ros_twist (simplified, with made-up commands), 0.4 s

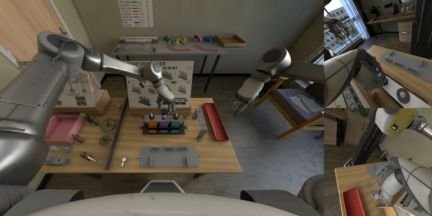R 466 -370 273, -1 0 -100, -64 77 1, 51, tips 13 17 134, 26 84 135, 7 84 136, -11 43 71. L 521 -14 191, -19 11 -98, 51 86 0, 28, tips 15 -28 134, 25 -71 135, 7 -72 135, -11 -47 60. Base. Head 0 50. Camera 134 -2 686, 64 0 -77, 0 -100 0

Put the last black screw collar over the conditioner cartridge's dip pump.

right_twist: {linear: {x: 0.000, y: 0.000, z: 0.000}, angular: {x: 0.00, y: 0.00, z: 0.00}}
right_gripper: {position: 0.051}
right_thumb: {thumb_x: 0.000, thumb_y: 0.000, thumb_z: 0.000}
right_index: {index_x: 0.000, index_y: 0.000, index_z: 0.000}
right_middle: {middle_x: 0.000, middle_y: 0.000, middle_z: 0.000}
right_ring: {ring_x: 0.000, ring_y: 0.000, ring_z: 0.000}
left_twist: {linear: {x: 0.001, y: -0.001, z: -0.006}, angular: {x: -0.04, y: -0.02, z: 0.00}}
left_gripper: {position: 0.013}
left_thumb: {thumb_x: 0.000, thumb_y: 0.002, thumb_z: 0.002}
left_index: {index_x: 0.000, index_y: 0.000, index_z: 0.000}
left_middle: {middle_x: 0.000, middle_y: 0.000, middle_z: 0.000}
left_ring: {ring_x: 0.000, ring_y: 0.000, ring_z: 0.000}
cmd_vel: {linear: {x: 0.000, y: 0.000}, angular: {z: 0.000}}
head: {pan: 0.00, tilt: 0.00}
